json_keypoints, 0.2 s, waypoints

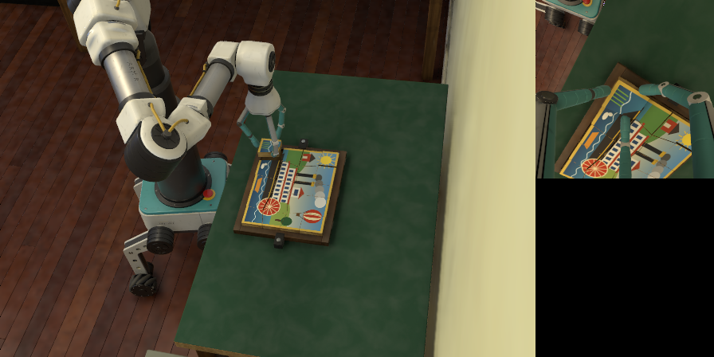R 339 -244 54, -1 -1 -100, 99 -17 -1, 48, tips 0 -29 199, 26 15 199, -26 16 199. Base. Camera 470 -1375 1354, -8 62 -78, 99 0 -10
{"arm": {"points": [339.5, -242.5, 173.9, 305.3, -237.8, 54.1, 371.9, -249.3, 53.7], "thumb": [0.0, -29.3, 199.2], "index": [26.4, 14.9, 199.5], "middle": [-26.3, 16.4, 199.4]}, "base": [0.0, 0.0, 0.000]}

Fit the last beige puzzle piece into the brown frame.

{"arm": {"points": [340.2, -244.5, 164.0, 315.3, -241.9, 43.7, 367.3, -250.9, 44.3], "thumb": [0.0, -26.1, 198.7], "index": [18.7, 11.7, 197.6], "middle": [-19.3, 12.4, 197.4]}, "base": [0.0, -0.1, 0.000]}
